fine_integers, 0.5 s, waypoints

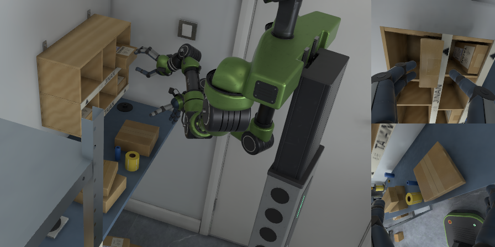R 518 -190 136, 49 46 -74, -8 -82 -57, 126, tips 0 -98 130, 12 98 131, -12 99 131. L 666 -218 361, 98 19 -7, -7 -3 -100, 65, tips 0 41 145, 12 -41 147, -12 -41 146. Base. Camera -300 1294 1320, 35 -74 -57, -86 -49 11
51777,-18966,13597,-24820,3108,-6238,12610,0,-9807,13023,1152,9830,13120,-1152,9935,13058,66585,-21809,36056,-13591,11047,-10441,6458,0,4067,14506,1151,-4097,14663,-1152,-4104,14649,0,0,0

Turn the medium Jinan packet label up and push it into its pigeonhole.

51819,-18950,13573,-24823,3111,-6235,12610,0,-9990,12858,1152,10018,12982,-1151,9967,13032,68687,-21246,33381,-14355,11770,-9925,6808,0,4311,14547,1151,-4264,14657,-1151,-4257,14643,6,-3,-2
